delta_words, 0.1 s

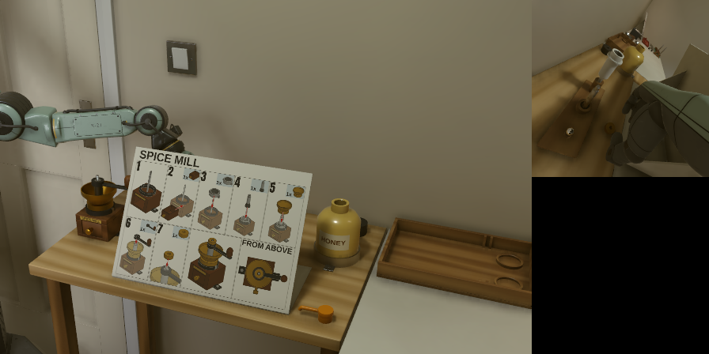R -143 778 1439, 0 100 -2, 93 0 -38, 28, tips 22 24 129, 22 89 130, 8 53 89, -13 48 80. Base. Camera 848, 1 43 90, 100 -2 0

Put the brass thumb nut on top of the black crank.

R right 8 down 25 near 10 cw 2 tipright 1 open 1t500500500i500500500m500500500r500500499 B500500500
